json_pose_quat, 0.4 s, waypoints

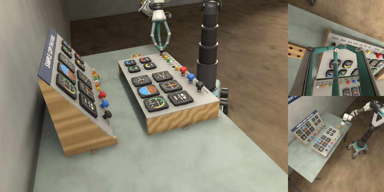R 527 -227 929, 28 13 -95, 87 39 31, 12, tips 0 -13 199, 11 4 199, -11 4 198. Base. Camera 1738 124 1392, -79 -32 -53, -33 94 -8
{"arm": {"position": [0.527, -0.227, 0.929], "rotation": [0.085, 0.535, 0.830, 0.130], "gripper": 0.012, "thumb": [0.000, -0.013, 0.199], "index": [0.011, 0.004, 0.199], "middle": [-0.011, 0.004, 0.198]}, "base": [0.000, 0.000, 0.000]}

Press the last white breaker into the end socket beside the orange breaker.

{"arm": {"position": [0.526, -0.227, 0.911], "rotation": [0.069, 0.553, 0.821, 0.122], "thumb": [0.000, 0.004, 0.193], "index": [-0.013, -0.009, 0.187], "middle": [0.012, -0.009, 0.187]}}
